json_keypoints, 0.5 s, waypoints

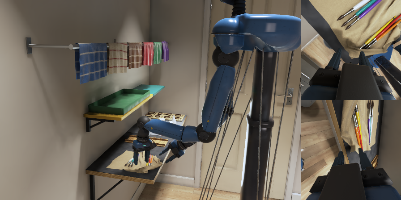R 382 -18 787, 74 -1 -67, 67 -1 74, 48. L 478 145 825, 8 -7 -99, -73 -69 -1, 56. Base. Camera 106 1441 1468, 24 -95 -22, -97 -25 2
{"right": {"points": [293.3, -17.0, 867.7, 359.0, -18.0, 761.8, 404.7, -18.9, 811.7]}, "left": {"points": [468.7, 153.1, 944.1, 450.8, 118.8, 824.3, 505.7, 170.7, 825.1]}, "base": [0.0, 0.0, 0.000]}

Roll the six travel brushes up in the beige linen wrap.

{"right": {"points": [295.7, -18.2, 850.6, 362.9, -19.2, 744.8, 410.3, -20.1, 799.8]}, "left": {"points": [481.6, 136.0, 936.5, 473.9, 96.1, 816.8, 498.4, 171.8, 816.4]}}
